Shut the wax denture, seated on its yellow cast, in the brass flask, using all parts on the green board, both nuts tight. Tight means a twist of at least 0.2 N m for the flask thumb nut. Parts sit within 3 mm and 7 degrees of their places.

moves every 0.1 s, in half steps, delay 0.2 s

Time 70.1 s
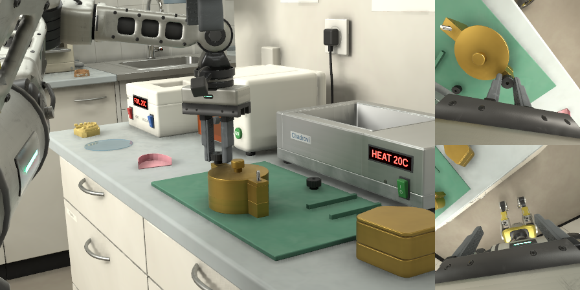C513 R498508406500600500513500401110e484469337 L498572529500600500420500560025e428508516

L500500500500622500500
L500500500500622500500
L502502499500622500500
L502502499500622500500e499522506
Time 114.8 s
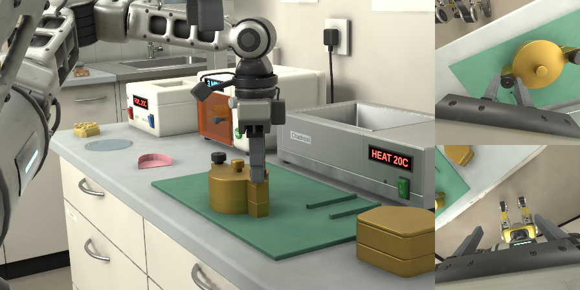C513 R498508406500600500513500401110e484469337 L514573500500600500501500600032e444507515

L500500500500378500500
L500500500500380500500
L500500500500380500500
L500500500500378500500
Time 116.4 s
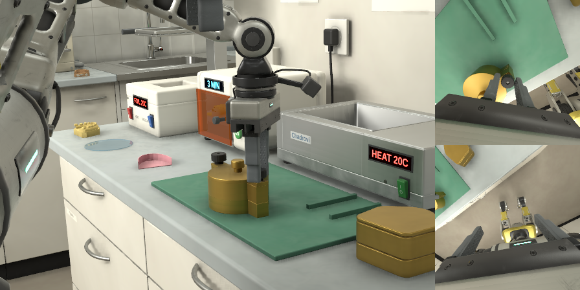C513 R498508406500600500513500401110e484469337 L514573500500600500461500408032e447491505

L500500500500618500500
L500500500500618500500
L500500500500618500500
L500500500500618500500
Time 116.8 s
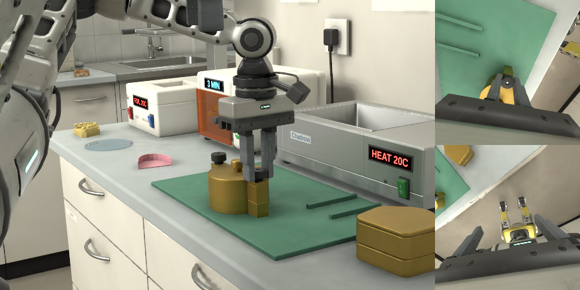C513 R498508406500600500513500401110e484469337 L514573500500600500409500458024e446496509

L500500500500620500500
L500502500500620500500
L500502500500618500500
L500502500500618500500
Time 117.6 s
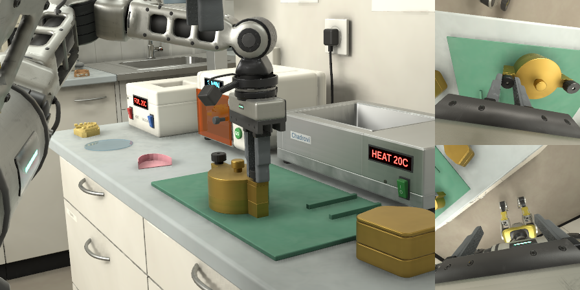C513 R498508406500600500513500401110e484469337 L514573500500600501475499597024e444507515

L502502499500620500500
L502502499500620500500
L500502500500614500500
L500502500500580500500
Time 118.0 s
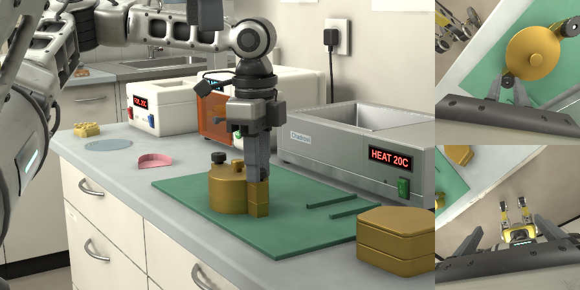C513 R498508406500600500513500401110e484469337 L514573500500600500558500581025e444510516

L500500500500540500500
L500500500500514500500
hold
L500500500500502500500
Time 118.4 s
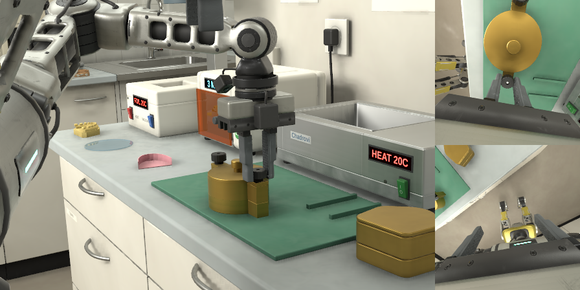C513 R498508406500600500513500401110e484469337 L514573500500600500593500537025e444511517

hold
L500500500500510500500
L500500500500548500500
L500500500500582500500
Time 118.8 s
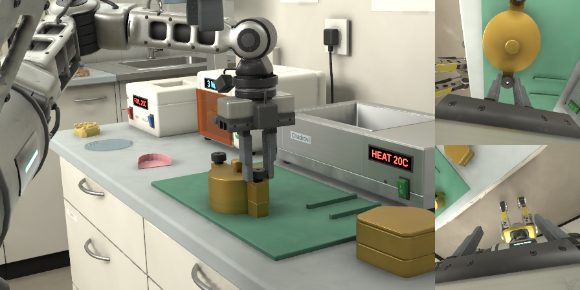C513 R498508406500600500513500401110e484469337 L514573500500600500594500535025e444511517

L500500500500568500500
L500500500500538500500
L500500500500516500500
hold
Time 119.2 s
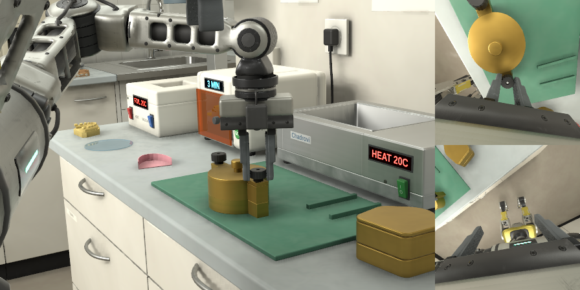C513 R498508406500600500513500401110e484469337 L514573500500600500600500493025e444512517

hold
L500500500500502500519
hold
hold
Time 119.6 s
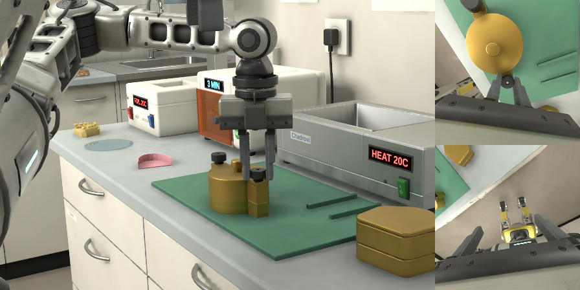C513 R498508406500600500513500401110e484469337 L514573500500600500599500490025e444512517

hold
L500498500
L500488500
L500470500
L490446498
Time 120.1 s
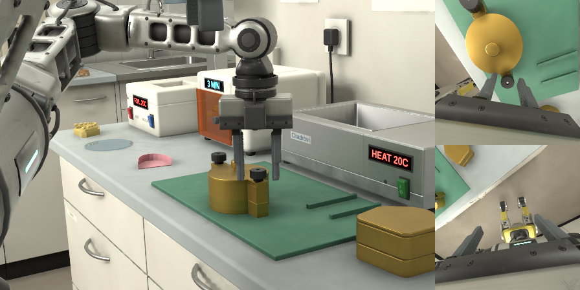C513 R498508406500600500513500401110e484469337 L514573500500600500599500489044e444512517

L476430496
L454428494
L435436491
L430446491
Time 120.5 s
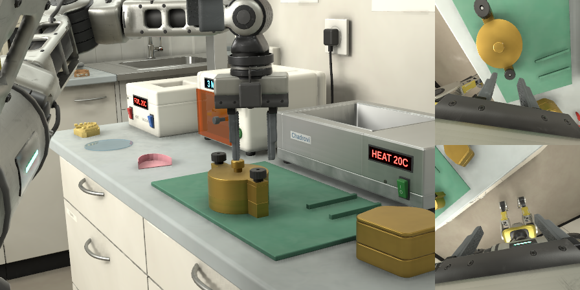C513 R498508406500600500513500401110e484469337 L510560500500600500599500489044e439511517

L437458493
L454472494
L471484496
L486492499
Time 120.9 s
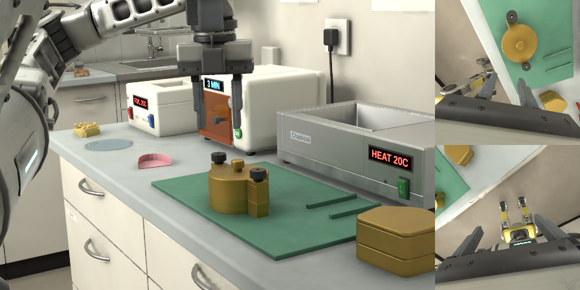C513 R498508406500600500513500401110e484469337 L498550498501600500599499489044e432518519

hold
L500500500
hold
hold
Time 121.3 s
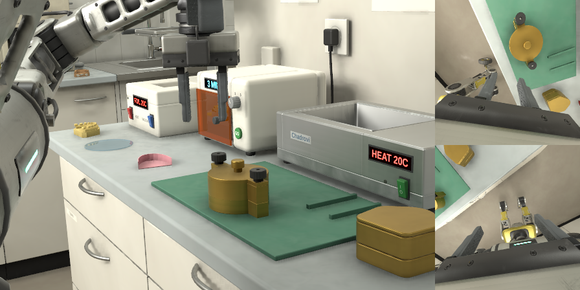C513 R498508406500600500513500401110e484469337 L494548498500600500599500489044e431520519

hold
hold
hold
hold
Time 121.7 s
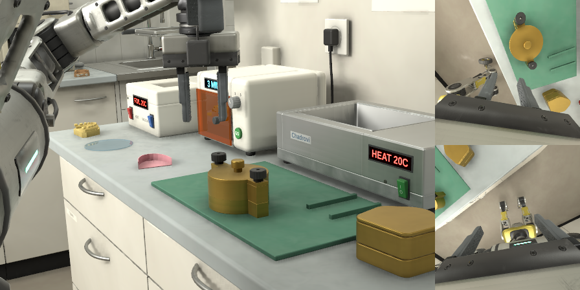C513 R498508406500600500513500401110e484469337 L494548498500600500599500489044e431520519

hold
hold
hold
hold
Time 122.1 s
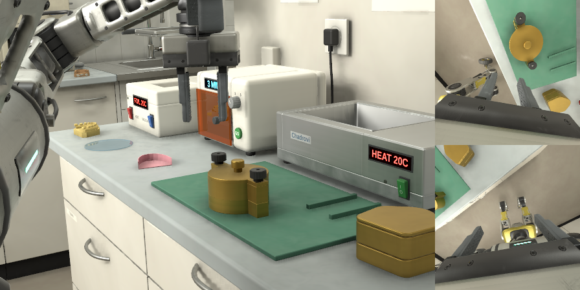C513 R498508406500600500513500401110e484469337 L494548498500600500599500489044e431520519

done
